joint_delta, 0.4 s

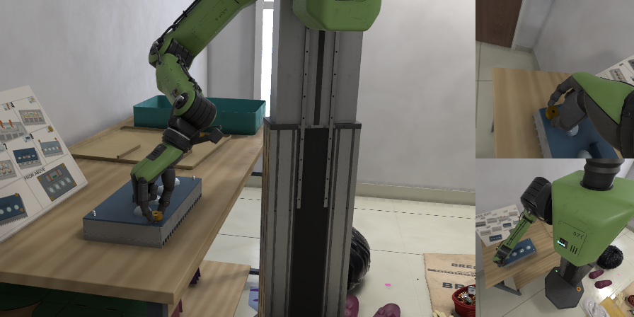R joints -27 43 109 -71 86, 314 -441 70, 1 0 -100, 47 -88 0, 7, tips 5 31 124, 25 61 125, 6 45 69, -10 42 62. Torso joints 843. Base. Camera 1254 -411 461, -95 14 -28, 14 99 2

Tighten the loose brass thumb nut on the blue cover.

R501499500499499493t513508497i492494498m500500499r500500500 B500500500
